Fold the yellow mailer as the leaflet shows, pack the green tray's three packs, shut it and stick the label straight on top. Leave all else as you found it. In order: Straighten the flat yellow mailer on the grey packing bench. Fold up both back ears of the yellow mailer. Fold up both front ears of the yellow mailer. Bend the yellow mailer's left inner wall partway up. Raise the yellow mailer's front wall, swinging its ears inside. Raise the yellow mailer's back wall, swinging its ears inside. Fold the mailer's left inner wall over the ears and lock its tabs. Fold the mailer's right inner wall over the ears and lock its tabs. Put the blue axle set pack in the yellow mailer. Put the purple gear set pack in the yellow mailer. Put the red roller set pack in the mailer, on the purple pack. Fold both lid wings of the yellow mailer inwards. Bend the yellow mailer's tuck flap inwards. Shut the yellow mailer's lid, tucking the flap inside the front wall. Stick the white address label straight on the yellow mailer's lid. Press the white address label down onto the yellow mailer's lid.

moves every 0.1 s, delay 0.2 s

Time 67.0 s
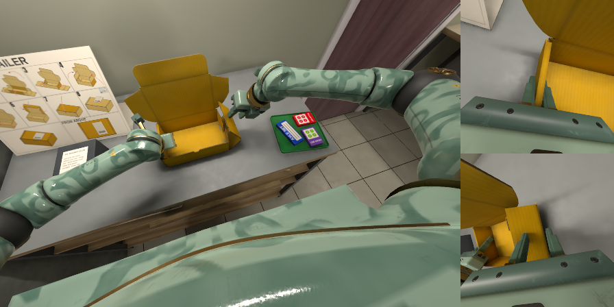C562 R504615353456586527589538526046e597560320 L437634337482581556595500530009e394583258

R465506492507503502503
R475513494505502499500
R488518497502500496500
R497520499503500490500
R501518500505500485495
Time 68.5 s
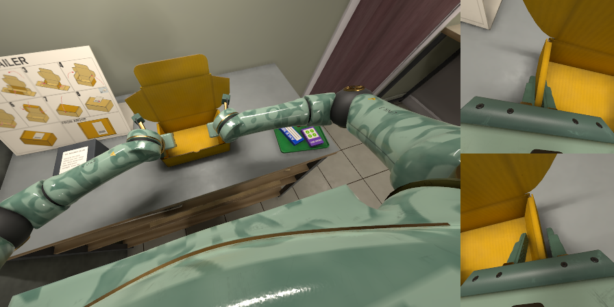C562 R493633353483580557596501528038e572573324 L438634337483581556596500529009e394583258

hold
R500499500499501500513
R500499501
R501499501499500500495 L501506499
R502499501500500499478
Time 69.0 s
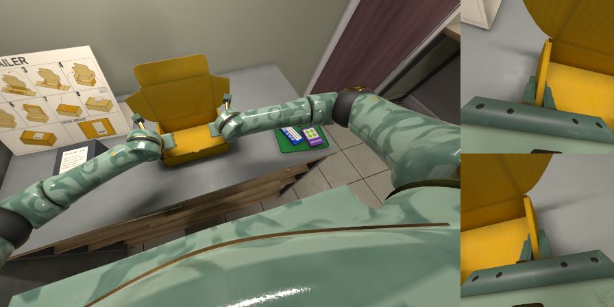C562 R494632353483580557596501528011e573572324 L438634337483581556596500529009e394583258

R502499501
hold
hold
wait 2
R501504501500501500510
R502508501500501500504
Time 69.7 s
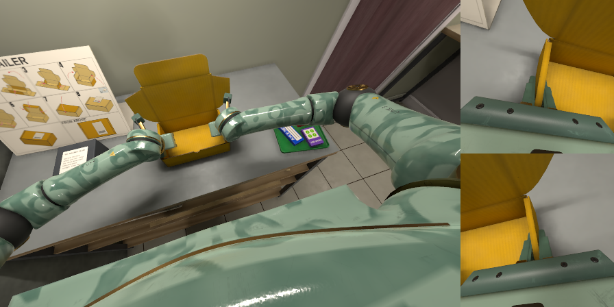C562 R494632353483581557596500528008e573572324 L438634337484581556596499529009e394583258

R502509501
R502508501500500499494
R503511502
R502514501500500499497
R502515501
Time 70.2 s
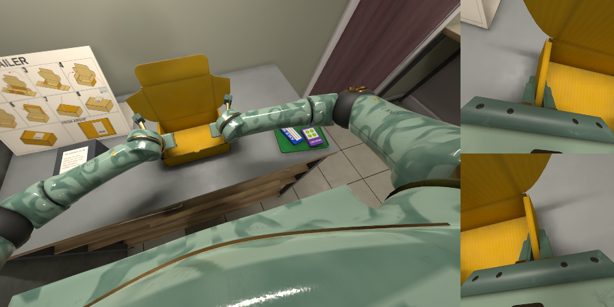C562 R494633354482580557596501528010e573573323 L438634338483581556596500529009e394583258

hold
hold
R502499497499501500521 L501484496501501501521e494493500
R502484494499501500531 L502465493500503501531
R503470493 L502462494499508501500
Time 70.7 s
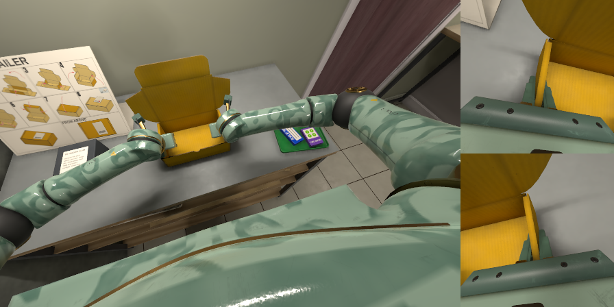C562 R494634353482581556596501529009e573573323 L438634337483582555596500529009e395583258

R505465490499500499500e505484506 L502474492496513503500
R506465491497498498500e506479508 L500481493494516504500
R509469492495496497500 L499485494493517503500
R514476491493495496500 L498486493493517503500
R520483491492494495500 L497485492493517503500
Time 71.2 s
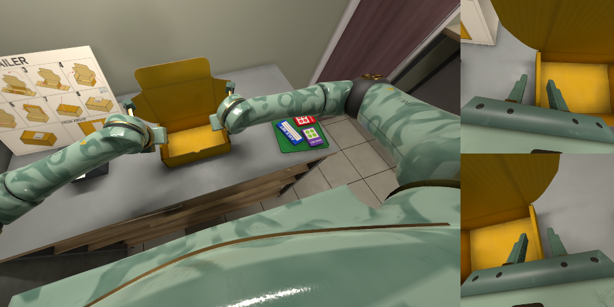C562 R497618349483583553595500530040e577567325 L439619333490584553599506509040e389575258

R527492492491494495500 L496486493493517504500
R533499494491495495500 L495488495493517504500
R535502497492495496500 L494489497493516504500
R536502498493495496500 L494489498493516503500
R536502499494496497500 L493489498493517503500
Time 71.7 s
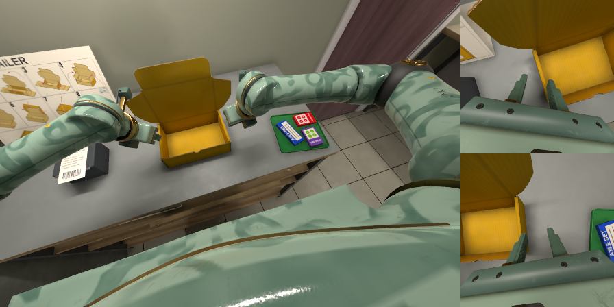C562 R510613345486591539592497540040e588558325 L436612330500590543596512476040e383566258

R535502500494496497500 L491490498494517504500
R535502501494496497500 L490490498494516504500
R536502501494496497500 L490490499493516503500
R536503502494496496500 L489490500493517504500
R535503503494496496500 L489491501493517504500
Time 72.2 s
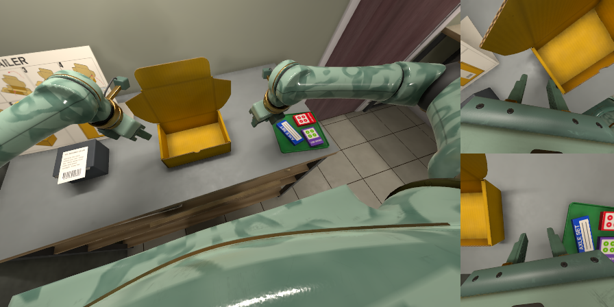C562 R530614345488596527588497548040e605554317 L432606329505595531583513446040e381560259

R535504503494496496500 L487491501493517504500
R535505504493496496500 L486491501493516504500
R535506504492495496500 L486491502494516504500
R533507505492494496524 L485492503494517503500
R525513504493495496500 L484493503493517504500
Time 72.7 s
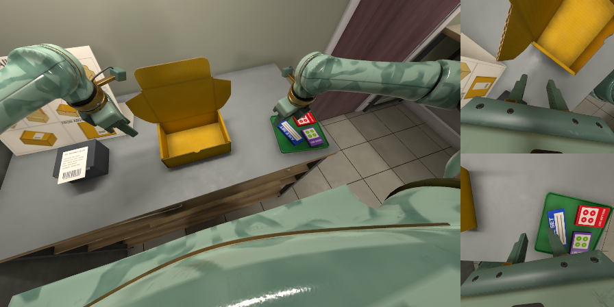C562 R549616347493599514583498555040e616550308 L425601330505599516561510421040e381555261

R517518504494496496500 L482493504493517504500
R511523503495496496500 L482494505493516504500
R508523502496497497500 L482495505494515504500
R505514501497498499500 L489497503497510502500
R502504500
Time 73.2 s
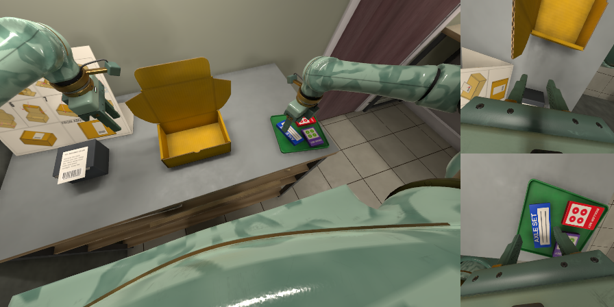C562 R559625349499600502578500563064e617551307 L416597332501600502533501406040e383550266

hold
hold
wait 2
R500499499
hold
R500499499
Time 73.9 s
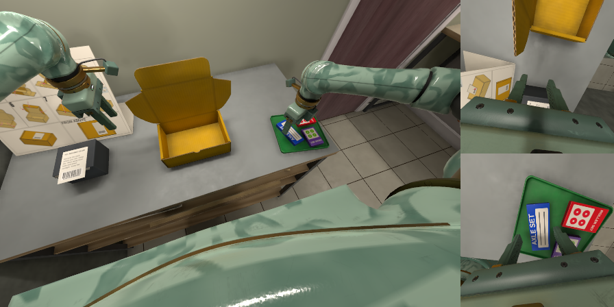C562 R560628349499600500577501564064e616552308 L414597332501600500528500404040e384550267

hold
hold
R502505501500506499497
R504511502500511499500
R503514501501511500500
R502514500501508500500
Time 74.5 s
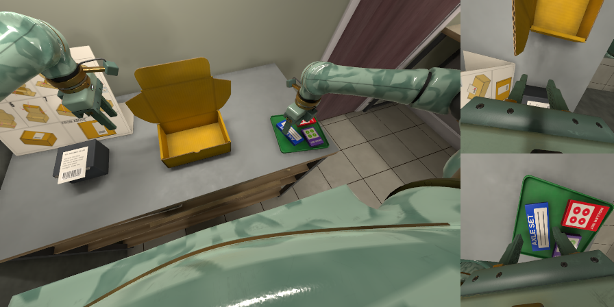C562 R561629349500600500581500559061e616552308 L414597332501600500528500404040e384550267

R501514499500504500500
R500512499
R500508500
hold
hold
